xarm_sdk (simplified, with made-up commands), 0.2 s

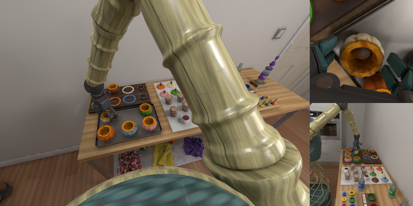R 650 129 46, -1 0 -100, -73 -68 0, 102. Base. Head -16 45. Camera 129 -23 620, 67 -20 -71, -28 -96 0
arm.set_servo_cartesian([649.7, 128.5, 46.3, 179.8, 0.4, -47.2])
arm.set_gripper_position(778)
base.move(0.0, 0.0, 0.0)
head.move(-16.3, 45.3)

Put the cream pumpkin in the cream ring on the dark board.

arm.set_servo_cartesian([649.2, 128.5, 39.1, 179.9, 0.4, -47.2])
